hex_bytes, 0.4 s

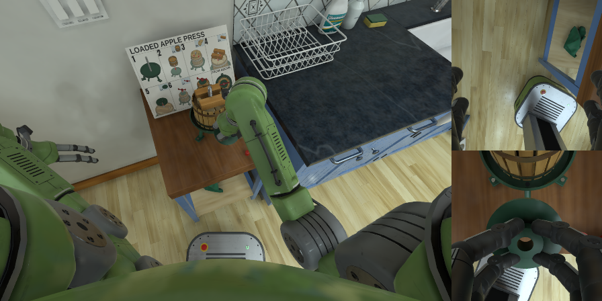R 9 561 371, -14 94 31, 92 1 39, 6, tips 21 -9 144, 18 12 144, -18 13 145, -18 -15 145. L -483 570 244, 4 99 14, 87 -10 48, 126, tips 18 74 147, 18 -74 147, -18 -74 147, -18 74 147. Base. Head 0 62. Camera 1561, 0 88 47, 100 0 0

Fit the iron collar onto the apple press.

AD47E450280E92E804FFF8008008008008008008008008008008008007FB8037FD800800800000800800800800800800800800800800800800800800800800800
